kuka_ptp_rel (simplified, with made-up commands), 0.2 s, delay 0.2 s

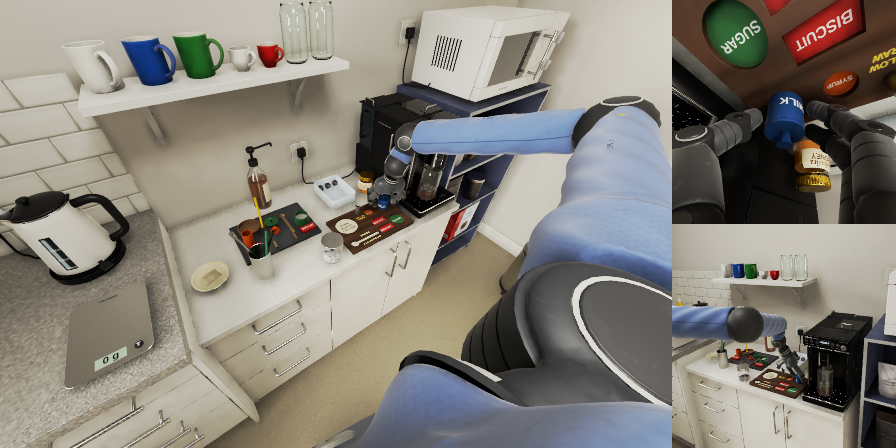R joints 93 78 -111 101 -58 -24 54, 720 -706 50, 34 -24 -91, 57 82 0, 52, tips 0 -38 176, 15 36 178, -15 37 178. Torso joints 723. Base. Head -34 44. Camera 123 -56 743, 60 -41 -69, -57 -82 0

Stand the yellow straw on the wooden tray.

PTP_REL {A1 1.05, A2 0.54, A3 1.24, A4 0.67, A5 -2.25, A6 0.44, A7 0.63}
GRIP(52.8)
